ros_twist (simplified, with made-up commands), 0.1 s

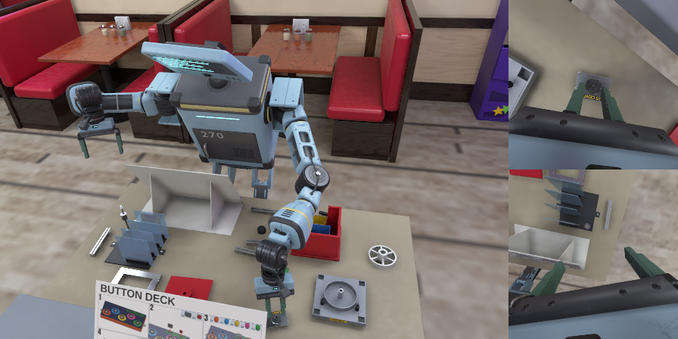R 375 -372 346, 16 7 -98, 42 -91 0, 110. L 690 322 47, 24 10 -97, 36 -93 0, 31. Base. Camera 1357 467 1074, -78 -22 -58, -24 97 -5

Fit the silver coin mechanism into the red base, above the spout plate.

right_twist: {linear: {x: 0.000, y: 0.000, z: 0.000}, angular: {x: 0.00, y: 0.00, z: 0.00}}
right_gripper: {position: 0.110}
left_twist: {linear: {x: 0.020, y: 0.002, z: -0.047}, angular: {x: 0.02, y: -0.03, z: 0.04}}
left_gripper: {position: 0.031}
cmd_vel: {linear: {x: 0.000, y: 0.000}, angular: {z: 0.00}}
